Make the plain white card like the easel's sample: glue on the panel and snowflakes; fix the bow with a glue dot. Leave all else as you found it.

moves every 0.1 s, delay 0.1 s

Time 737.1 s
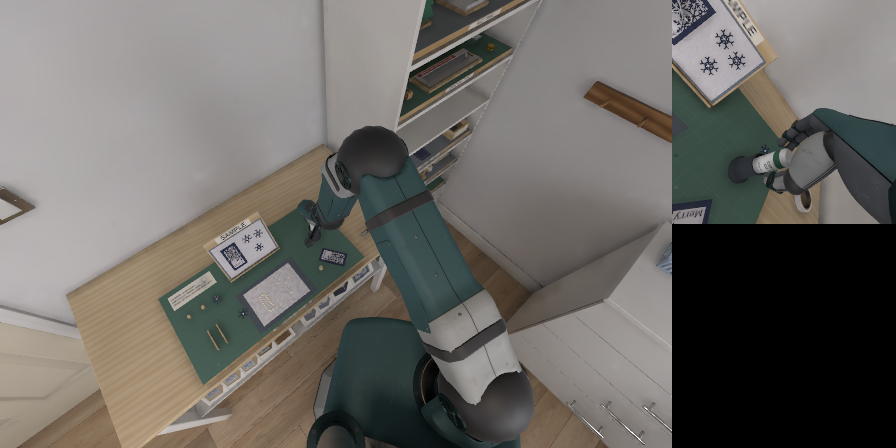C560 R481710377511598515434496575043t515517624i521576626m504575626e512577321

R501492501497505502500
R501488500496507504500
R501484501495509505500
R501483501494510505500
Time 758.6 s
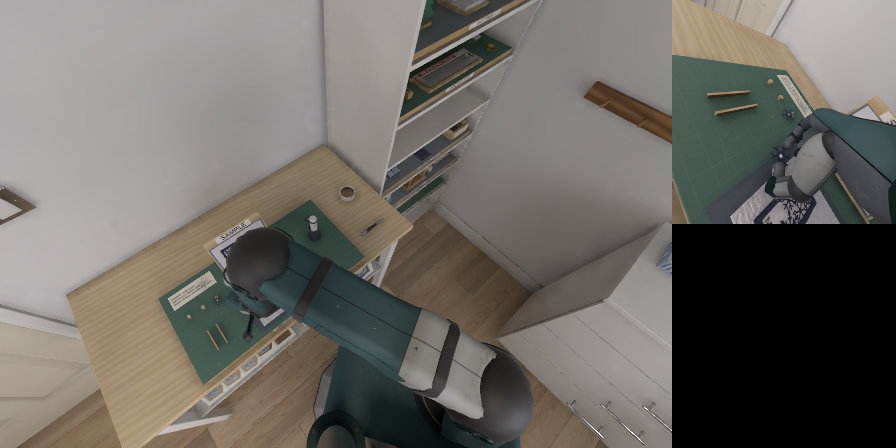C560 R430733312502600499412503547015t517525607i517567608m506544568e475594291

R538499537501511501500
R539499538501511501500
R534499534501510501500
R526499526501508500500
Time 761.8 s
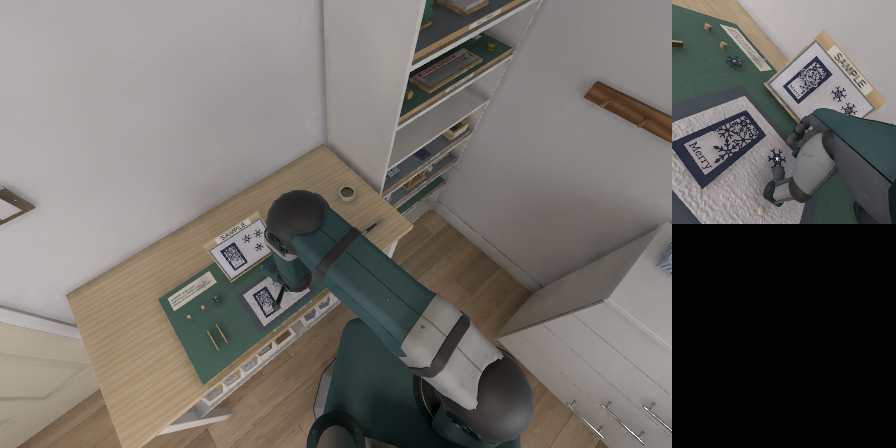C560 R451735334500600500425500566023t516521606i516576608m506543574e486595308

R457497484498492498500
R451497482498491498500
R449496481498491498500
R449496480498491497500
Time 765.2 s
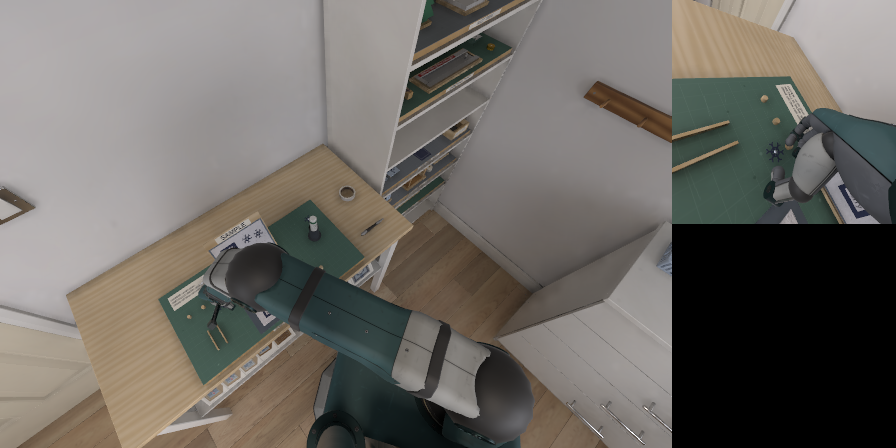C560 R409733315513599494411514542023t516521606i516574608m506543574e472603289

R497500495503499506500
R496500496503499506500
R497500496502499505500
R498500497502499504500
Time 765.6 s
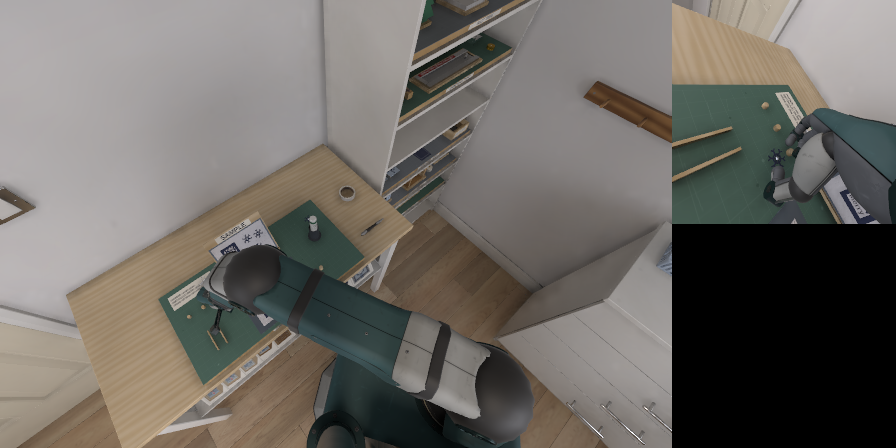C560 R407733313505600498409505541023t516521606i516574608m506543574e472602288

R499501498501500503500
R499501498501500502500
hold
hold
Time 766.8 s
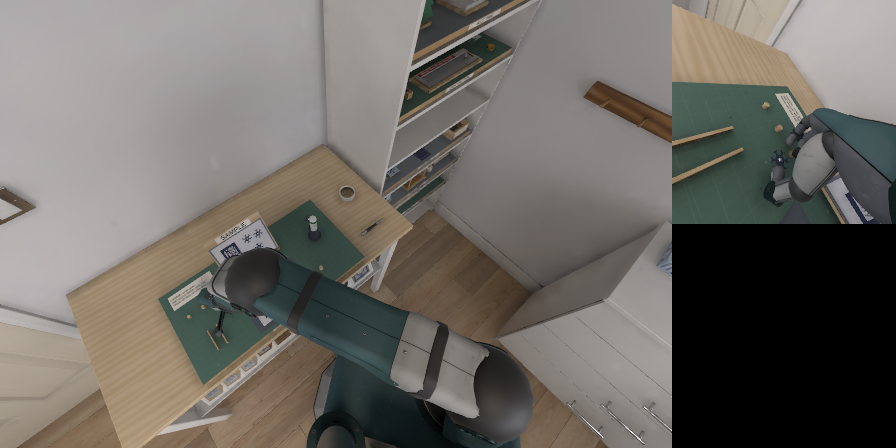C560 R407736314500600500409500542023t516521606i516574608m506543574e472605288

hold
R501502500
Rt501503500i501496500
hold
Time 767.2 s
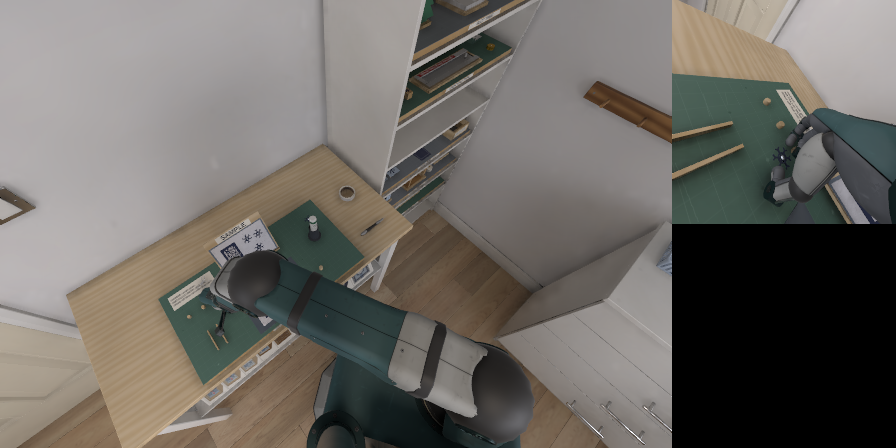C560 R406738315500600500409500542022t516521606i517573607m506543574e471608289

Rt501504500i501496500
Rt500503500i500496501
Rt500503500i500496501
Ri500496501
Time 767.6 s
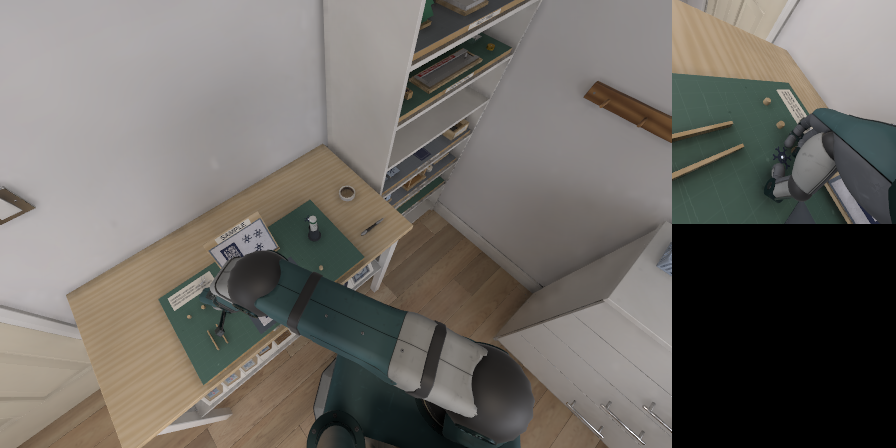C560 R406738315500600500409500542016t517524606i518568607m506543574e471608289

Rt500498500i500500501
Rt500501499i500498499m500500499
Rt500502499m500500497
Rt500504499i500496499
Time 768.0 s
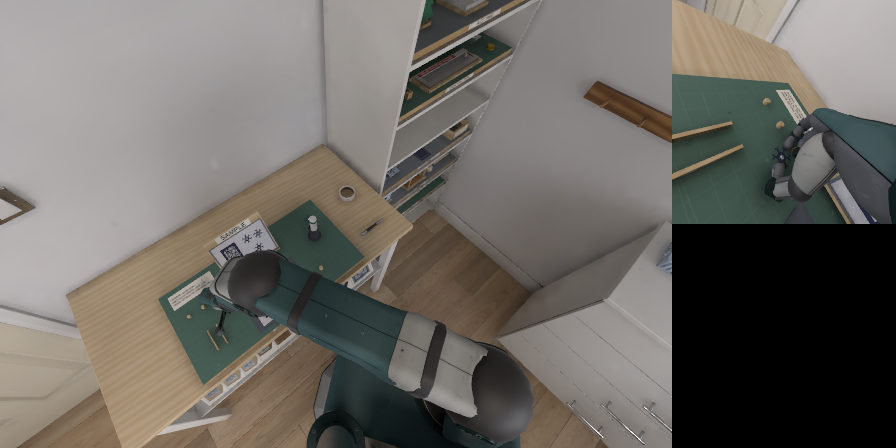C560 R406738315500600500409500542016t517524606i517567607m506543574e472608289

Rm500500497
R501501500m500500497
Rt501503500m500500497
R501501500i501496499m500500497
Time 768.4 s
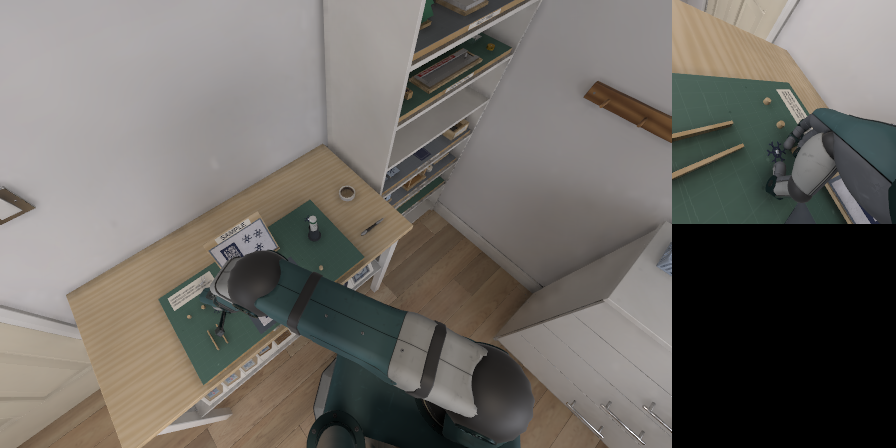C560 R406738315500600500409500542013t517527606i518566607m506543570e471608289

R501498500m500500497
R500493500t500502500i500497500m500500497
R500487500t500502499i500498500m500501498
R500485500t500502499i500498500m500501498
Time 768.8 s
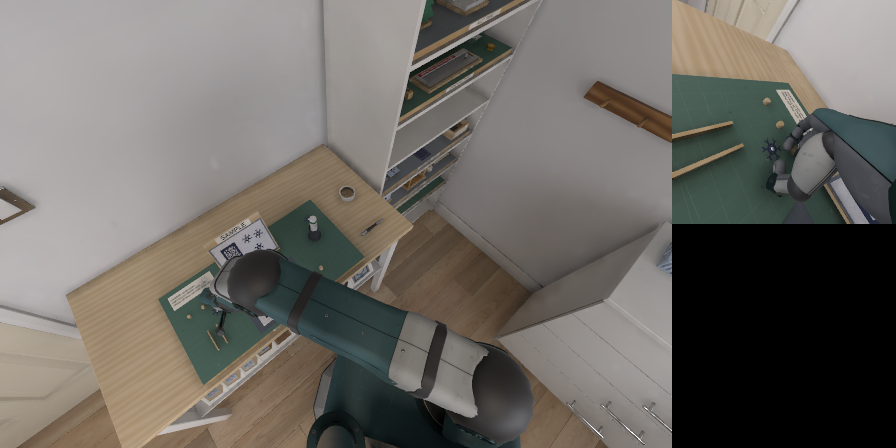C560 R407737314500600500409500542008t517529606i518562606m506544566e472606289

R500491500t500504501i500497502m500500509
Ri500497502
Rt500503501i500496501
hold
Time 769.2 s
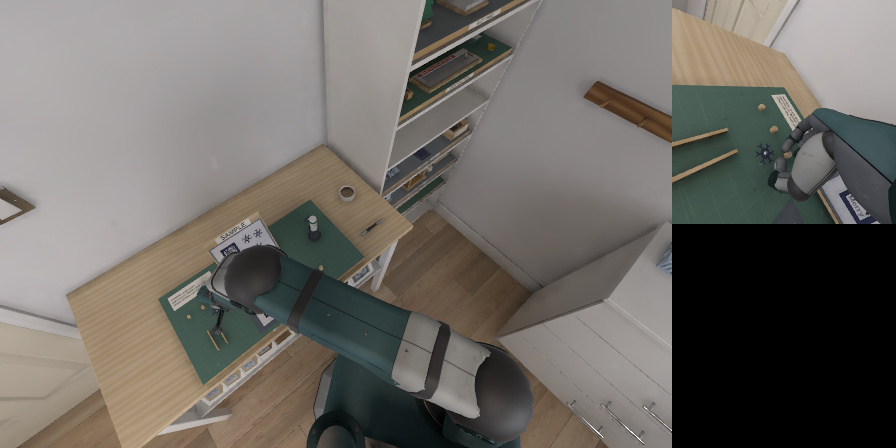C560 R407733314500600500409500542003t517533606i518559608m506543572e472603288

R500499500t499487500i498516499
R500498500
Rt499488500
hold
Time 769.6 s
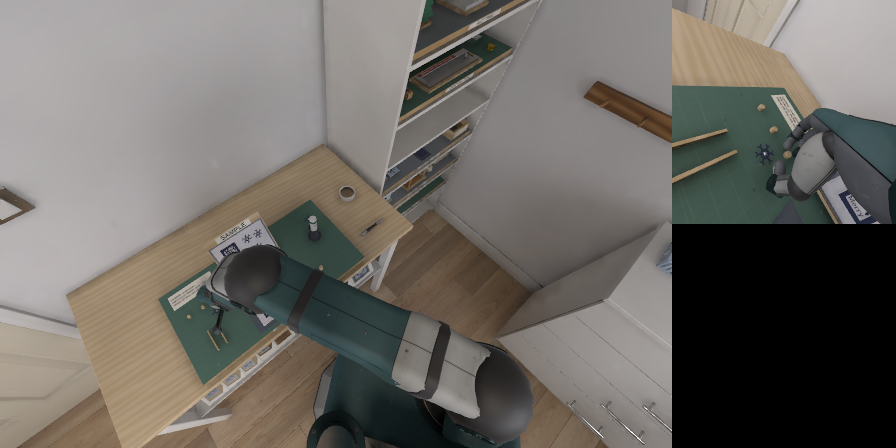C560 R407733314500600500409500542016t517525607i517569608m506544574e472603288

hold
hold
R498504494500499500500
R496508489500498500500
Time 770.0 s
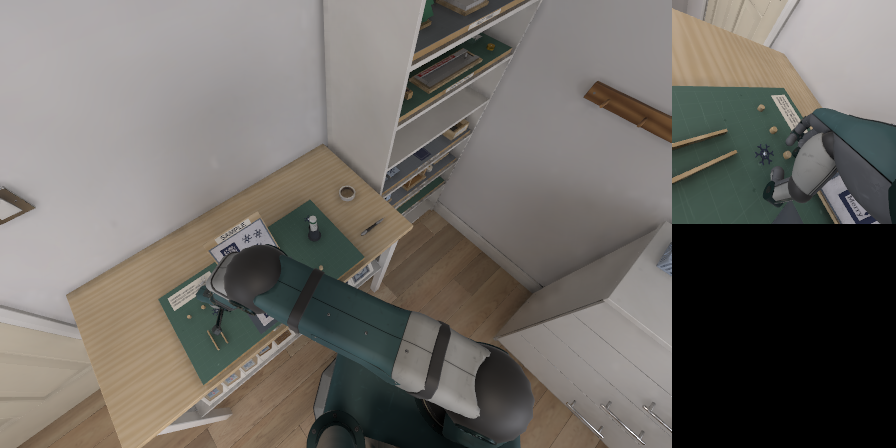C560 R406733314500600500409500542023t516520607i516574607m506544574e472602288

R496510489500498500500
R497509493500498500500
R499508497
R500507499
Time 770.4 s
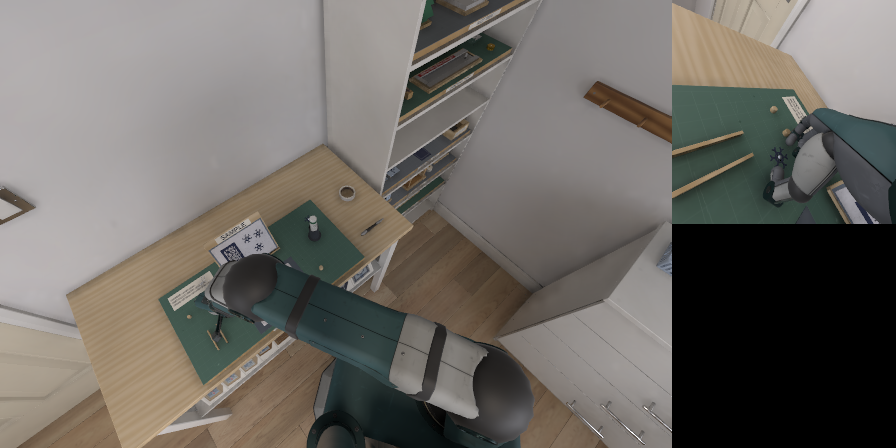C560 R405737310500600500408500539023t516520607i516574607m506544574e471606287

hold
hold
Ri500500501
Rt501505500i501496501
hold
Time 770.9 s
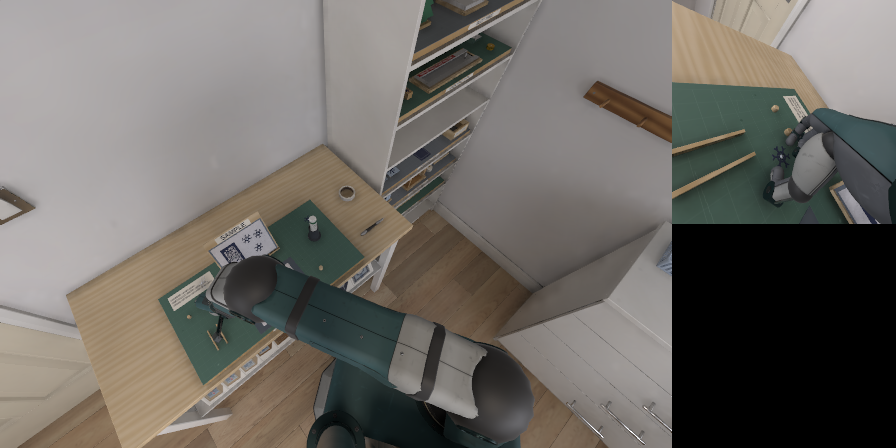C560 R405738310499600500408499539023t516520607i517574607m506544574e470607286

Ri501495501
R501503499t500503500i501495500
Ri501495500
Ri501495500
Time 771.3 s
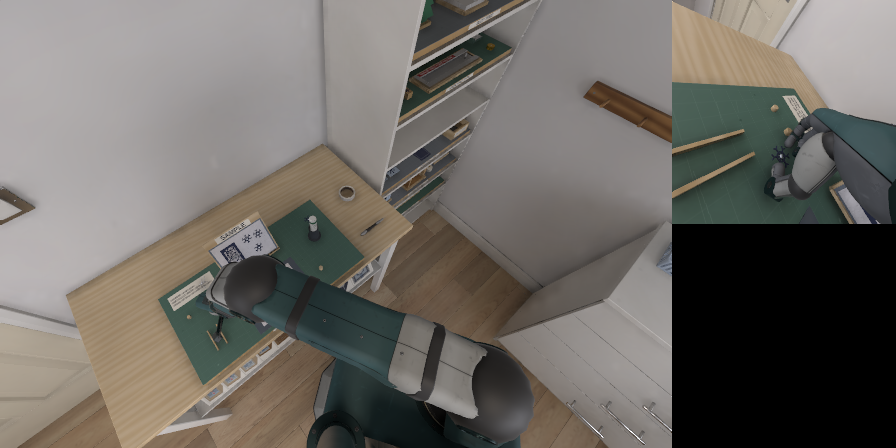C560 R405738311499600500408499540016t517525607i517569608m506544574e470608286

Rt500498500i500499500
Rt500500499i500498499m500500498
Rt500502499i500498499m500500497
Rt500504499i500497499m500500497
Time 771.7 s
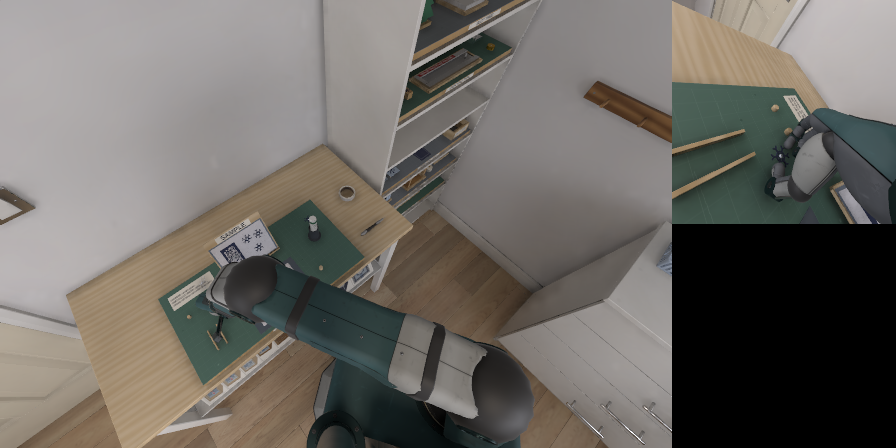C560 R405738310500600500408500540015t517525607i517567607m506544574e470608286

Rm500500497
Rm500500497
Rm500500497
R500501500
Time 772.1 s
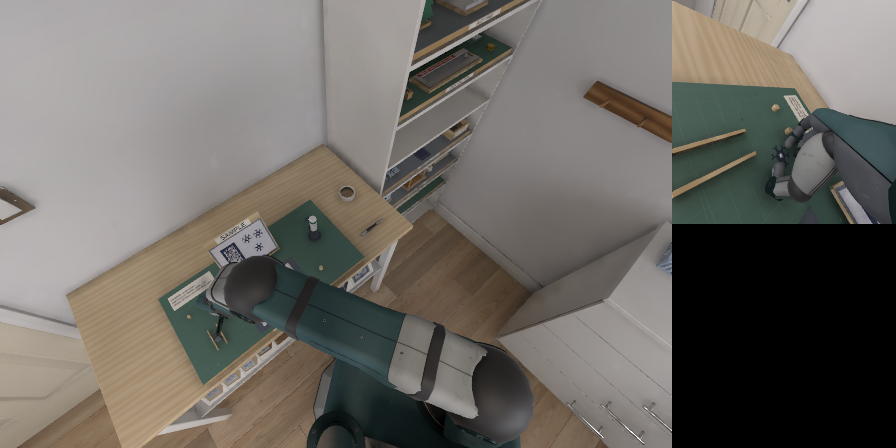C560 R405738310500600500408500540015t517525607i517567607m506544569e470608286

R500498500m500500497
R500494500
R500488500t501502499m500500497
R500485500t500501499i500497499m500500499
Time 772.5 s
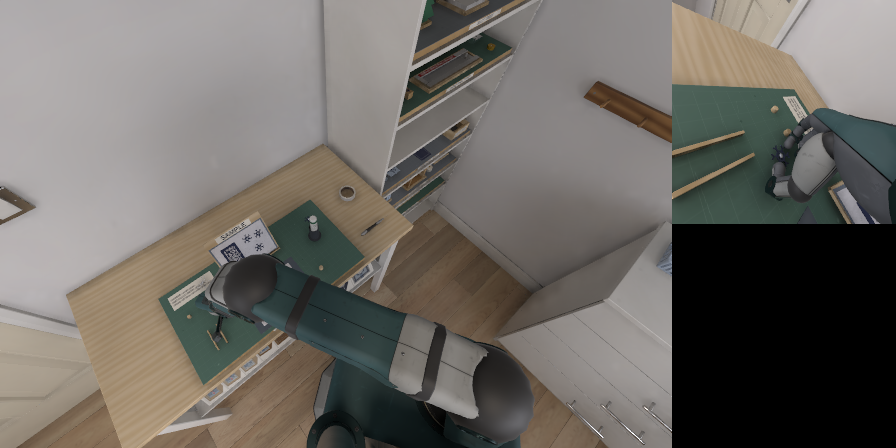C560 R405736310500600500408500539015t517526607i517567608m506544566e471606286

R500491500m500500501
R500497500
Rm500500502
hold
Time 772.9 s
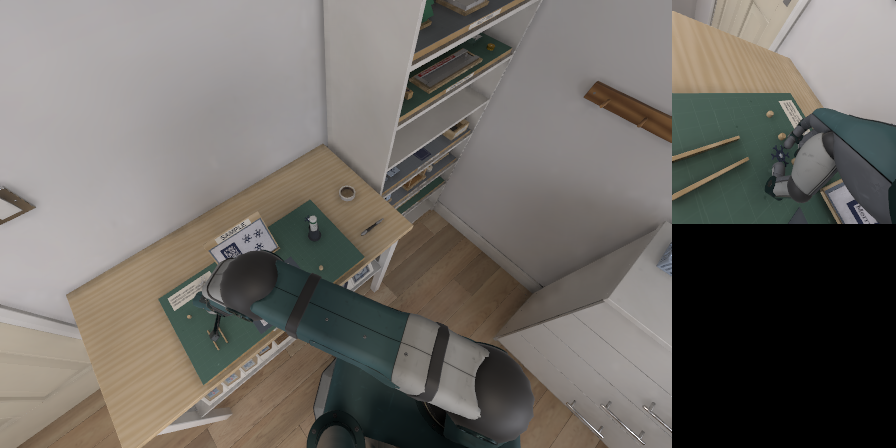C560 R405733310500600500408500539015t517526607i517567608m506544567e471603286

R502500501500500500500
R510500505500501500500
R521499510500503500500
R531499515500505500500
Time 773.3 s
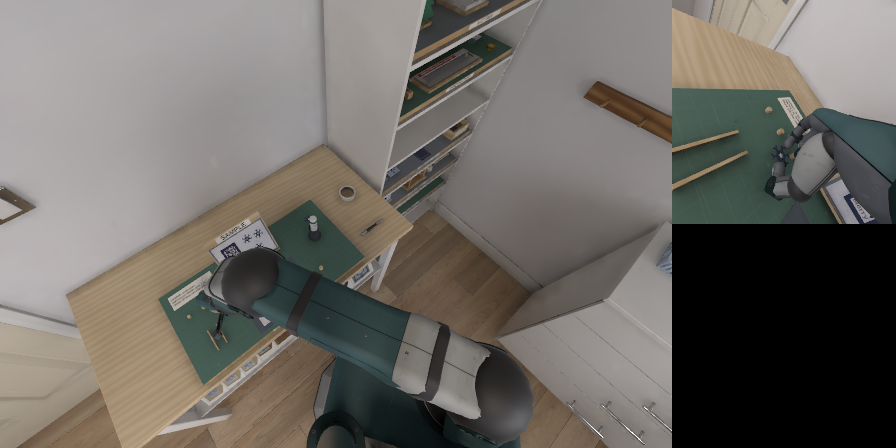C560 R407733311500600500408500540015t517526607i517567608m506544568e472602287

R538499519500507500500
R543500522500508500500
R544499522500508500500
R544499522500508500500
